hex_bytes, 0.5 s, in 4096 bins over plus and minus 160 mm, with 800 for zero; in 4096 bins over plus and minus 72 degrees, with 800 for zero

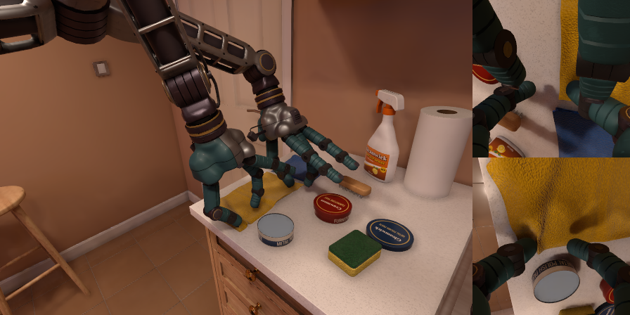R -14 412 540, 26 96 9, 72 -25 65, 42, tips 0 -36 232, 37 164 207, 0 35 234, -37 164 206. L 152 408 664, 27 92 -29, -60 40 69, 43, tips 0 37 232, 37 -161 210, 0 -35 235, -37 -164 207. Camera 451, -4 43 90, 100 9 0

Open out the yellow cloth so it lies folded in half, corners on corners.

7857F1804800800800C398007E68078008008008008008008008008007B479783E8078067FEC3780080F805800800800800800800800800800
